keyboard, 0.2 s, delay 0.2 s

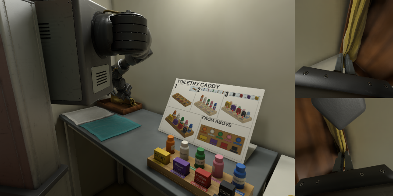R -133 333 1217, 25 68 69, 50 -70 50, 7. L -262 332 1339, 25 68 69, -50 70 -51, 7. Camera 1219, 0 27 96, 100 1 0

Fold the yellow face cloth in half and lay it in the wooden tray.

R> a8 f10 s8 k2 j2 x1 L> a8 f10 s8 k1 j2 x1
